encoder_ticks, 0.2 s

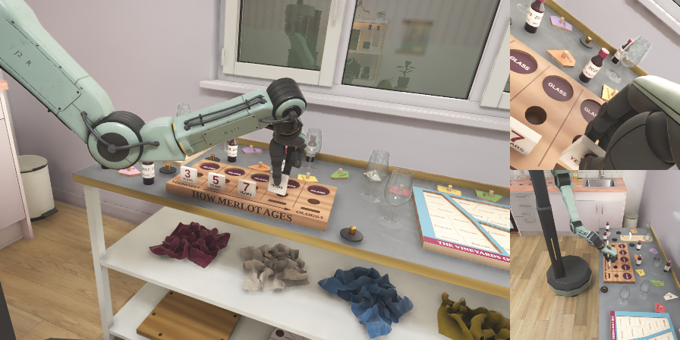R joints 83 35 78 34 -93 -54, 283 -609 100, 3 1 -100, 94 -35 3, 6, tips 20 42 148, 30 68 149, 7 67 150, -13 52 67. Torso joints 585. Base. Camera -503 -514 436, 92 -3 -38, 0 -100 8
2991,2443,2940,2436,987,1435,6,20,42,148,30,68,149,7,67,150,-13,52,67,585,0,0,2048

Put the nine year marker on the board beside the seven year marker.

2995,2443,2931,2434,994,1424,0,22,64,140,29,58,146,7,55,144,-13,52,67,585,0,0,2048
